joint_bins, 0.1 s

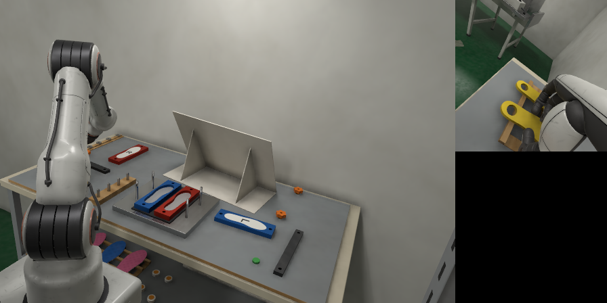R joints -35 32 98 40 45 -105, 498 459 26, 1 0 -100, -1 100 0, 17, tips 24 40 155, 24 95 157, 9 62 105, -14 57 94, -30 56 85. Torso joints 501. Base. Camera -344 -496 683, 85 34 -39, 42 -90 11

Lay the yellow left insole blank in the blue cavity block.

128 128 128 128 128 128 31 128 124 127 128 130 127 128 128 128 128 128 127 128 128 128 128 128 128 128
